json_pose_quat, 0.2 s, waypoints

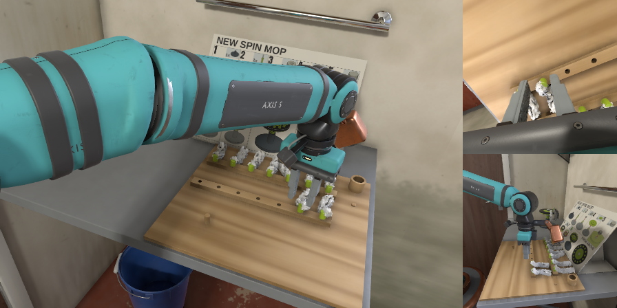R 626 -317 83, 0 0 -100, 27 96 0, 30. Camera 53 -305 545, 80 20 -56, 28 -96 7
{"arm": {"position": [0.626, -0.317, 0.083], "rotation": [0.001, -0.135, -0.991, -0.001], "gripper": 0.030}}

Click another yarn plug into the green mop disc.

{"arm": {"position": [0.625, -0.317, 0.080], "rotation": [0.002, -0.134, -0.991, -0.001]}}
